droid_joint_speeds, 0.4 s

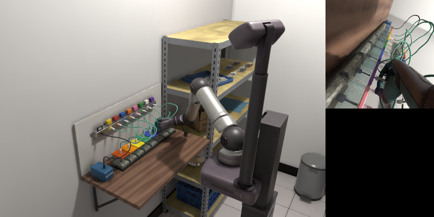R joints 32 65 -10 80 -76 -76 -41, 667 -222 966, 95 -6 -29, 7 100 3, 0, tips 17 35 106, 19 55 108, 6 45 62, -10 43 56, -22 42 51. Torso joints 760. Base. Camera -328 1153 1854, 51 -76 -41, -83 -56 0

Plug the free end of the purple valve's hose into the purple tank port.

[0.00, 0.02, 0.00, -0.01, 0.00, 0.00, -0.01, 1.00, 0.000, 0.000, 0.000, 0.000, 0.000, 0.000, 0.000, 0.000, 0.000, 0.000, 0.000, 0.000, 0.000, 0.000, 0.000, 0.000, 0.000, 0.000, 0.000]
